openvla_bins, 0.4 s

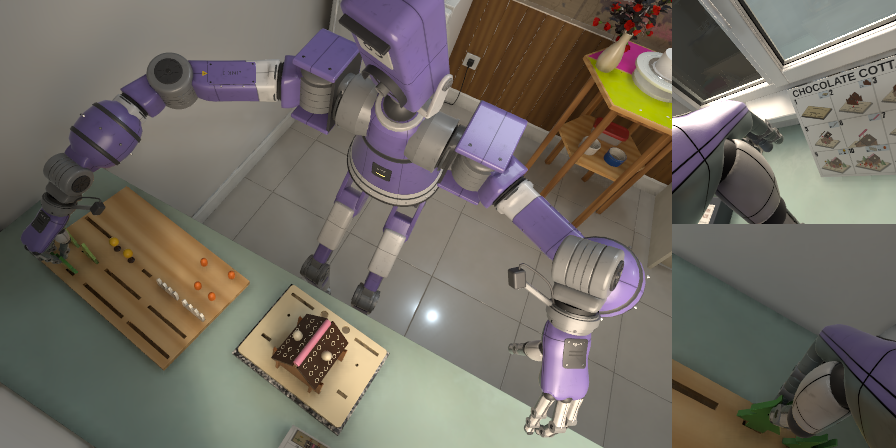R -628 76 1021, -15 55 82, -63 59 -51, 0, tips 15 39 124, 16 52 126, 6 44 68, -10 40 60. L 288 248 686, -15 55 82, -3 -83 55, 96, tips 15 12 123, 21 -106 124, 4 -106 125, -13 -107 122. Base. Camera 1057, 14 -55 -82

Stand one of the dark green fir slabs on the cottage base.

133 118 111 128 128 128 0 128 128 128 128 128 128 128 128 125 128 129 126 128 128 128 128 128 128 255 128 128 128 128 128 128 128 128 128 128 128 128 128 128 128
